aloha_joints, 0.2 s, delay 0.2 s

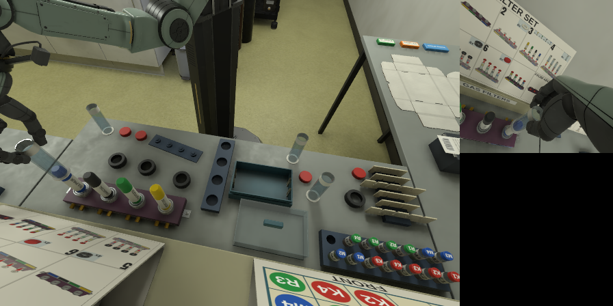R joints 96 45 72 14 -82 -21, 70 -744 247, 0 0 -100, 29 -96 0, 27, tips 19 31 149, 31 77 150, 7 78 150, -14 52 68. Torso joints 755. Base. Camera 572 -648 622, -38 43 -82, 73 68 2
[1.673, 0.782, 1.252, 0.242, -1.435, -0.358, 0.24, 0.019, 0.031, 0.149, 0.031, 0.077, 0.150, 0.007, 0.078, 0.150, -0.014, 0.052, 0.068, 0.755, 0.000, 0.000, 0.000]

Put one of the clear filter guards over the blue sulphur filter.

[1.675, 0.729, 1.171, 0.254, -1.299, -0.393, 0.11, 0.020, 0.040, 0.147, 0.030, 0.071, 0.148, 0.008, 0.073, 0.148, -0.014, 0.051, 0.068, 0.755, 0.000, 0.000, 0.000]
